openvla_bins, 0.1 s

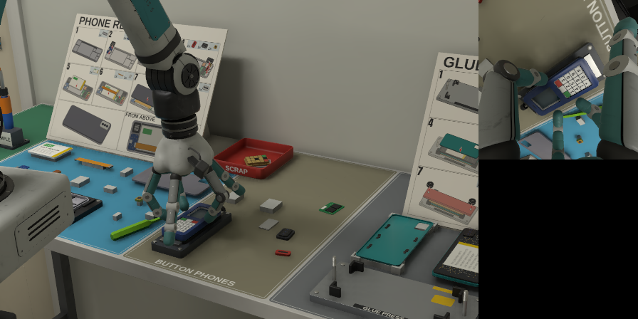R -84 95 1351, 9 93 36, -84 -12 53, 60, tips 0 -38 140, 106 -35 135, 22 30 139, -23 30 140, -105 -35 136. Base. Camera 644, -4 -92 -39

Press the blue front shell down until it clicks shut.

129 128 129 130 127 130 96 128 128 128 128 128 128 128 128 128 128 128 128 128 128 128 128 128 128
